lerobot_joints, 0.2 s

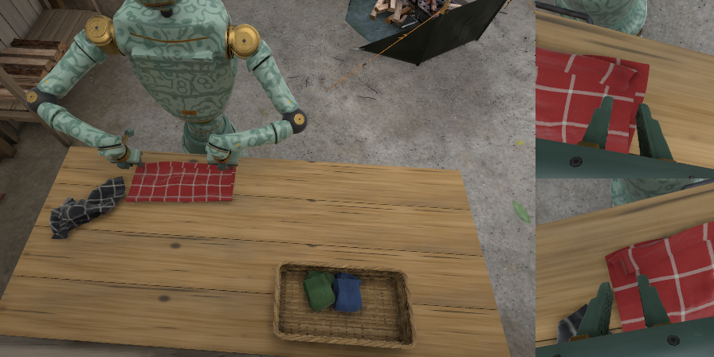R joints 71 46 -87 113 112 -106 100, 386 -195 844, -24 0 -97, -1 100 0, 30. L joints 52 41 -66 117 111 -125 112, 373 171 847, -19 -1 -98, 0 100 -1, 28. Torso joints 329. Base. Camera 988 364 1900, -48 -2 -88, -6 100 1
{"right_j1.pos": 70.8, "right_j2.pos": 46.2, "right_j3.pos": -87.0, "right_j4.pos": 112.9, "right_j5.pos": 111.7, "right_j6.pos": -105.9, "right_j7.pos": 99.7, "right_grip.pos": 27, "left_j1.pos": 52.4, "left_j2.pos": 41.3, "left_j3.pos": -65.9, "left_j4.pos": 117.2, "left_j5.pos": 110.6, "left_j6.pos": -124.9, "left_j7.pos": 112.0, "left_grip.pos": 26, "t1.pos": 328.7, "forward.pos": 0.0, "left.pos": 0.0, "turn_left.pos": 0.0}

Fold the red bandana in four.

{"right_j1.pos": 68.1, "right_j2.pos": 46.7, "right_j3.pos": -87.5, "right_j4.pos": 113.9, "right_j5.pos": 108.0, "right_j6.pos": -103.9, "right_j7.pos": 99.5, "right_grip.pos": 27, "left_j1.pos": 49.1, "left_j2.pos": 40.9, "left_j3.pos": -66.0, "left_j4.pos": 118.1, "left_j5.pos": 106.8, "left_j6.pos": -123.7, "left_j7.pos": 111.8, "left_grip.pos": 26, "t1.pos": 328.7, "forward.pos": -0.1, "left.pos": -0.1, "turn_left.pos": 0.0}
